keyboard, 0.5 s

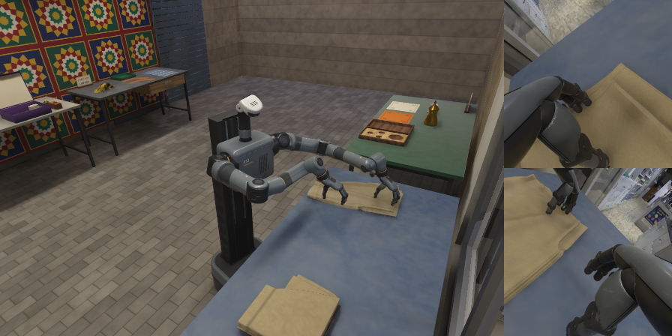R 371 964 1360, 0 100 1, 95 0 -32, 76, tips 17 0 123, 28 92 125, 6 93 124, -17 93 121. L 667 1042 1438, -17 98 3, -85 -16 50, 76, tips 17 -1 123, 28 -93 125, 6 -93 124, -17 -93 121. Base. Camera 1071, -2 49 87, 100 5 0

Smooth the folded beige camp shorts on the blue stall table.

L> d1 s9 x1
